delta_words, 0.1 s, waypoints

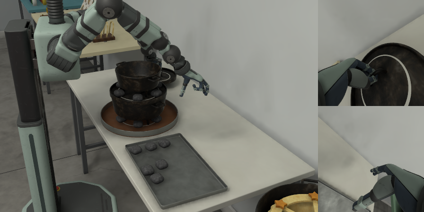R 139 651 1360, 0 100 -1, 98 0 21, 81, tips 12 -10 103, 20 89 105, 5 89 105, -9 34 56. L -9 864 2087, 0 100 0, -49 0 -87, 0, tips 13 -37 103, 20 -44 105, 5 -41 104, -8 -34 50. Base. Camera 1675, 0 46 89, 100 0 0

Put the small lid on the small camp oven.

R down 1 near 1 tipaway 0 close 1t500500500i500501500m500500500r500500499 L left 26 up 76 near 9 tipaway 0t506466475i494521488m498517488r500500499 B500500500
